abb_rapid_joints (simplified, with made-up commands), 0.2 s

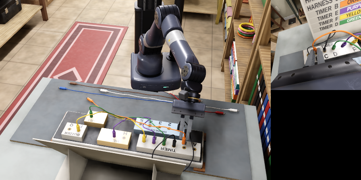R joints -11 46 48 -23 47 34, 778 75 237, 68 -16 -71, -22 -98 1, 11. Torso joints 297. Base. Camera 1468 -109 1022, -77 2 -64, 2 100 1
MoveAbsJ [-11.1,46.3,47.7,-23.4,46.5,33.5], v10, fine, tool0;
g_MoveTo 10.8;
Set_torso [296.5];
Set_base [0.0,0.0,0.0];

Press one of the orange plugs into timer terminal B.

g_MoveTo 0.0;
